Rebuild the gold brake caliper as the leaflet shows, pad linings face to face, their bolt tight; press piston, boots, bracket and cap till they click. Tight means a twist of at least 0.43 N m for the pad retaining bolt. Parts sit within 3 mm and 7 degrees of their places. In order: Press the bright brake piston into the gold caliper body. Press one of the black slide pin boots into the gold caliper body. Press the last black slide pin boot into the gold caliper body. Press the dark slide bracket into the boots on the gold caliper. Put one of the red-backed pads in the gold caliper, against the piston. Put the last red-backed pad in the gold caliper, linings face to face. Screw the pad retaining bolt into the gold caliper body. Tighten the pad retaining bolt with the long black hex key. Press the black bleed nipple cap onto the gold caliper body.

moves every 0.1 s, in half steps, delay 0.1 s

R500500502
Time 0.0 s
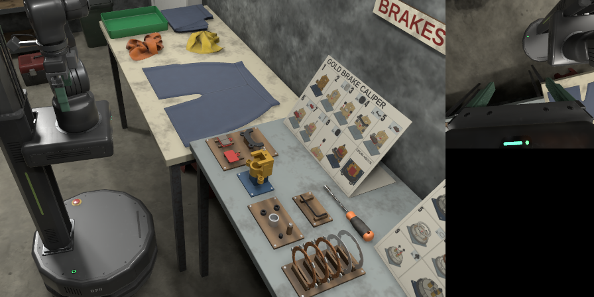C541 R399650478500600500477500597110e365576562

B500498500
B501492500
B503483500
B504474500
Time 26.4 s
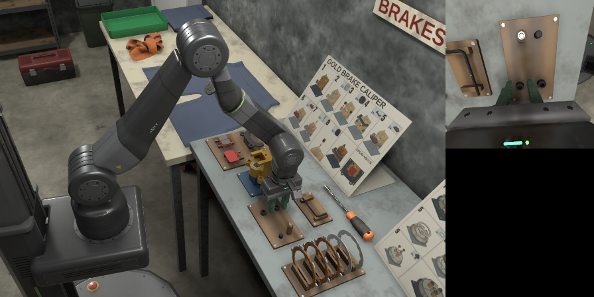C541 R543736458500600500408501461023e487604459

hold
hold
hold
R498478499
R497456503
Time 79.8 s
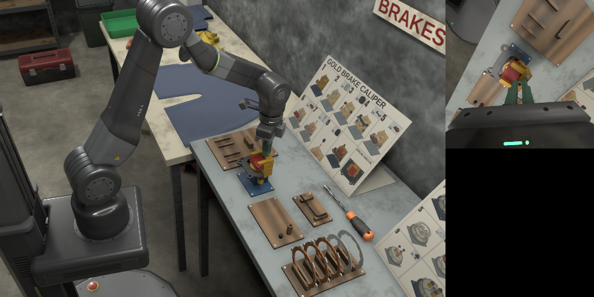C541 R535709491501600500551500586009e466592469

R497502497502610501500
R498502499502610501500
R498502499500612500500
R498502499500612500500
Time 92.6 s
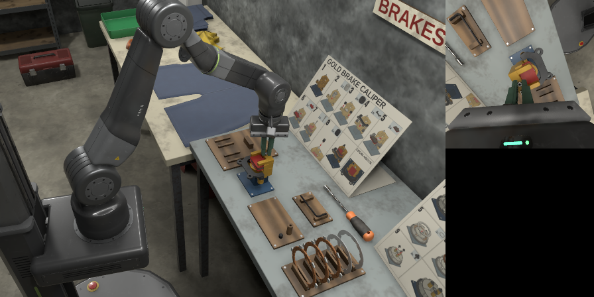C541 R535709492500600500400500510007e466592470

R498500499500612502500
R498500499500612500500
R498500499500612500500
R498500499502612501500
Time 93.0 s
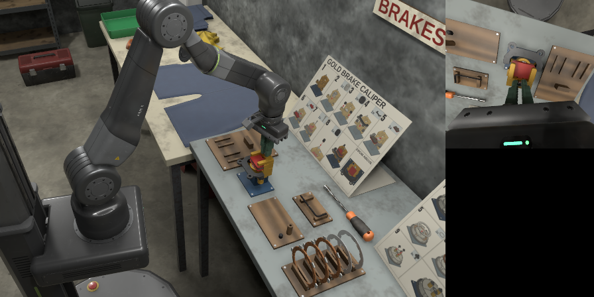C541 R535710492500600500441500581007e466592470

R498500499502612501500
R498500499500610500500
R498500499500610500500
R498502499500612502500
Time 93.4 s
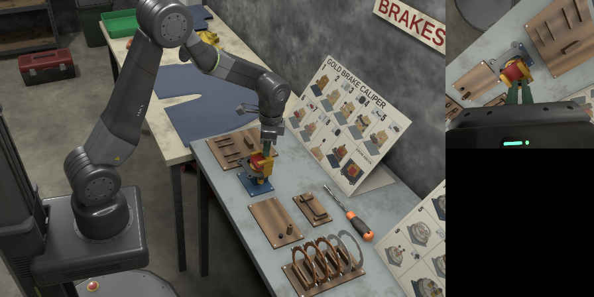C541 R535710492500600500521500598007e466592470

R498502499500612502500
R498502499500612500500
R498502499500612500500
R498502499502610500500
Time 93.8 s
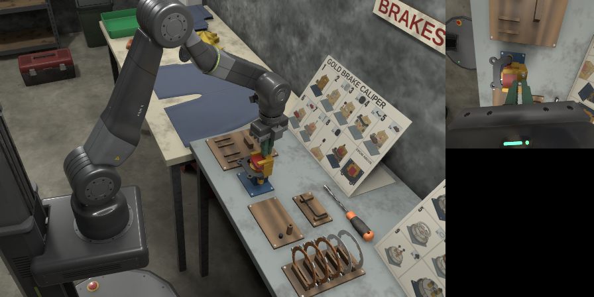C541 R535710492500600500588500548007e467592470

R498502499502610500500
R498502499500612502500
R497502497500604502510
R497502497500564500506
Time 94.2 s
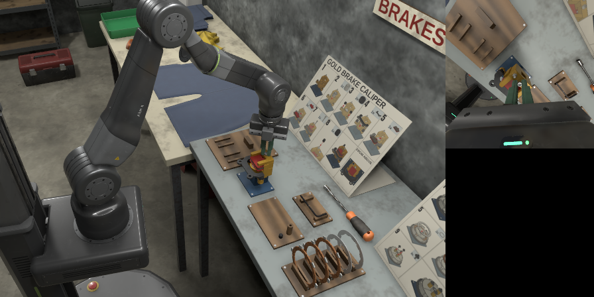C541 R535710492500600500595500467007e467592470

R498502499500522500500
R500500498
hold
hold
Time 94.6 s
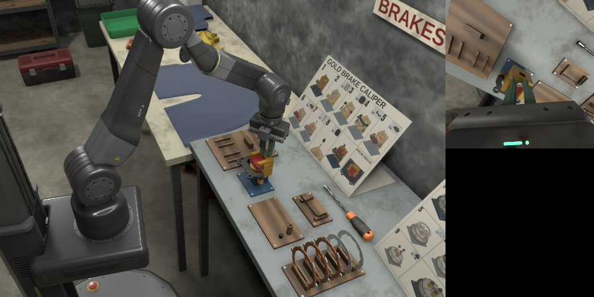C541 R535710491500600500587500450013e467592470

R498496499500492500500
R498490500500454500500
R498484500500412500500
R498484499500392498500
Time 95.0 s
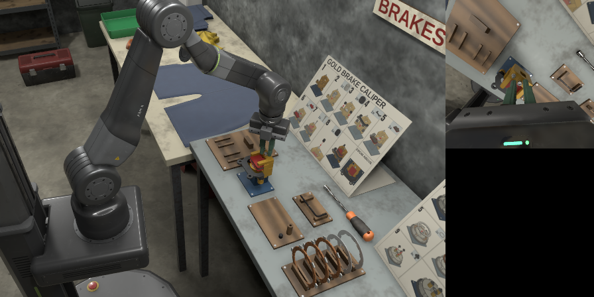C541 R535709491500600500596500472013e466592469

R500488498500388498500
R498494499500388500500
R498498499500390500500
R498498499500390500500
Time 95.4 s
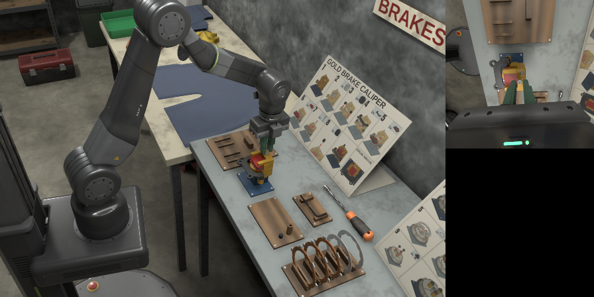C541 R535707491500600500584500554013e465591469

R498498499500388500500
R500498498500388500500
R500498498500388500500
R498498499500388500500
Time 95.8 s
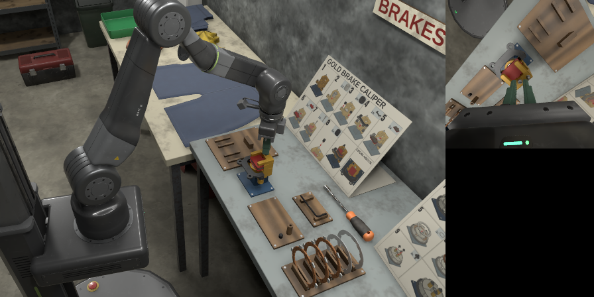C541 R535707491500600500516500599013e465591469

R498500499500390498500
R498500499500390498500
R498498499500388500500
R498498500500388500500
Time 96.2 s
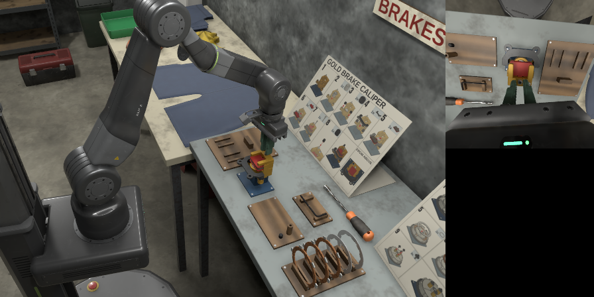C541 R535707491500600500437500578013e465591469

R500498500500388500500
R500498498500388498500
R498498499500390498500
R498498499500390500500
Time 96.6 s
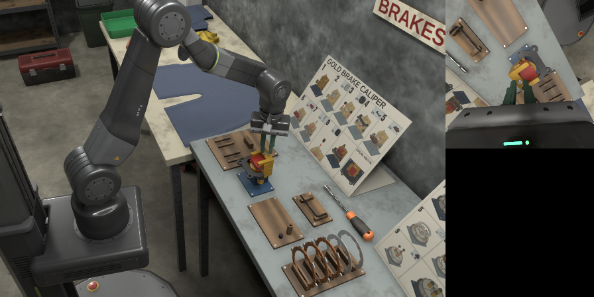C541 R535707491500600500400500504013e465591469

R498500499500388500500
R498500499500388500500
R498498499500388498500
R500498498501388498500
